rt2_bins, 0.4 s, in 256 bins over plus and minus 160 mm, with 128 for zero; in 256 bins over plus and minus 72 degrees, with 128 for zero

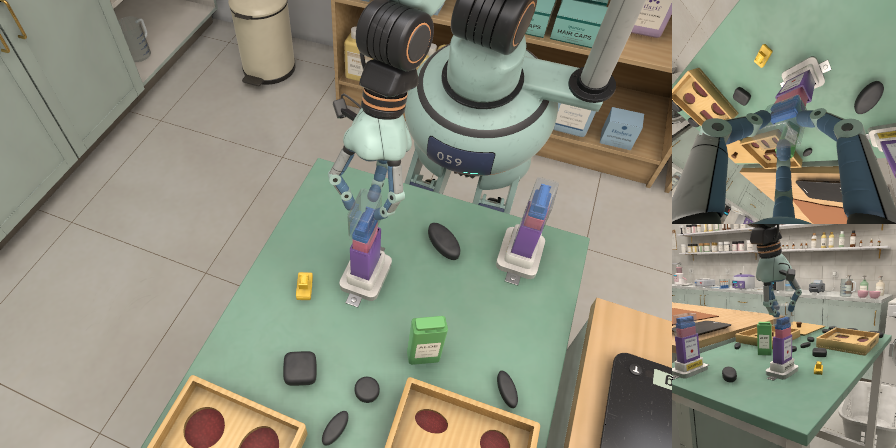R 410 -67 1016, 33 -1 -94, -47 87 -17, 36, tips 0 -26 146, 22 12 146, -24 13 146. Camera 908 127 1678, -53 -27 -80, -40 92 -4

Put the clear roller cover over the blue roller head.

0 128 128 109 128 128 128 218 128 128 128 128 128 128 128 128 128
